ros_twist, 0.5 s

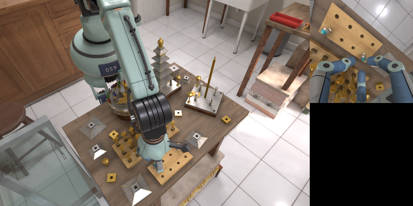R 623 -82 74, -1 1 -100, 28 -96 -1, 27, tips 0 -22 146, 19 11 146, -19 11 147. Base. Camera 856 -201 655, -57 31 -76, 51 86 -3

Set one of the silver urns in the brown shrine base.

twist: {linear: {x: 0.002, y: -0.009, z: -0.018}, angular: {x: 0.00, y: -0.01, z: 0.00}}
gripper: {position: 0.028}
thumb: {thumb_x: 0.000, thumb_y: 0.000, thumb_z: 0.000}
index: {index_x: 0.000, index_y: 0.000, index_z: 0.000}
middle: {middle_x: 0.000, middle_y: 0.000, middle_z: 0.000}
cmd_vel: {linear: {x: 0.000, y: 0.000}, angular: {z: 0.000}}
